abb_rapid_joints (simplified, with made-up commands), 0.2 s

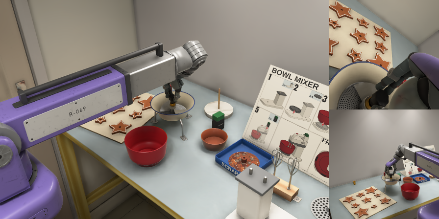R joints 7 89 142 37 -87 -87, 676 40 990, 0 0 -100, 20 98 0, 24, tips 15 27 122, 24 65 123, 6 67 123, -9 31 79, -18 32 70. Torso joints 698. Base. Camera -107 -759 1683, 57 61 -56, 71 -71 -5
MoveAbsJ [6.7,89.4,141.7,37.1,-86.6,-86.7], v10, fine, tool0;
g_MoveTo 23.8;
Set_thumb [14.8,27.3,122.2];
Set_index [23.8,65.2,123.2];
Set_middle [6.3,67.1,122.7];
Set_ring [-9.1,31.3,78.7];
Set_little [-18.2,32.0,70.2];
Set_torso [697.8];
Set_base [0.0,0.0,0.0];

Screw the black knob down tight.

g_MoveTo 6.7;
Set_thumb [14.8,27.5,121.3];
Set_index [23.9,62.6,123.2];
Set_middle [6.3,61.0,122.7];
Set_ring [-8.7,30.9,77.4];
Set_little [-17.8,32.6,70.2];
Set_base [-0.1,0.0,0.0];
